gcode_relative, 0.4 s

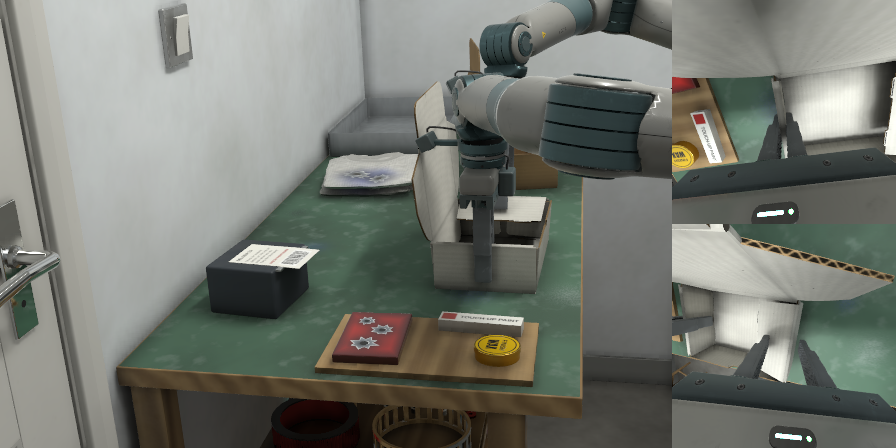R 602 -140 73, 1 23 -97, -7 -97 -23, 54. L 615 73 31, 0 0 -100, -6 -100 0, 9. Base. Camera 499 1317 543, 25 -91 -32, -97 -24 -7

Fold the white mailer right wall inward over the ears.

T1 G91 G1 X0.3 Y-1.3 Z-20.2 A-9.5 B0.8 C0.0 S54.3
T2 G91 G1 X0.0 Y0.3 Z0.0 A0.0 B0.0 C0.0 S0.0
